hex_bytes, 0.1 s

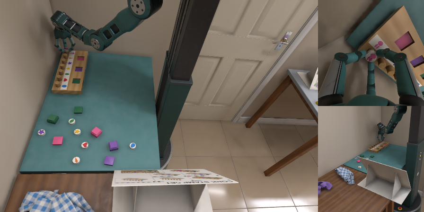R -443 852 1083, 0 100 0, 38 0 -93, 28, tips 0 -22 152, 20 12 152, -19 11 152. Base. Camera 919, 13 77 63, 99 -16 0

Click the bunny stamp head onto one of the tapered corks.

7FD85F7977FF8007CAAD180079F80B85182980A7A383680A800800800
